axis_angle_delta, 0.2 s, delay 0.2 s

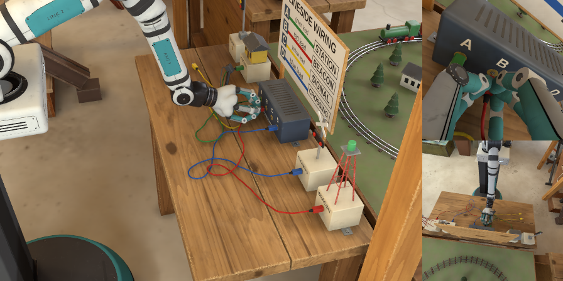R 770 64 49, 92 -8 -37, -21 -92 -32, 6, tips 0 -11 141, 5 -3 138, 6 7 140, -2 13 141, -11 -10 142. Base. Camera 293 -1124 997, 20 73 -65, 96 -27 0

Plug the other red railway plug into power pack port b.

position: 1.1 -0.1 0.0; rotation: -0.24 -0.60 -0.76 0.2; gripper: 1.3; thumb: 0.0 1.8 -1.3; index: -2.1 0.8 -1.8; middle: -1.6 -2.2 -2.2; ring: 1.3 -2.7 -2.3; little: 2.8 1.8 -2.6
base: 0.0 0.0 0.0
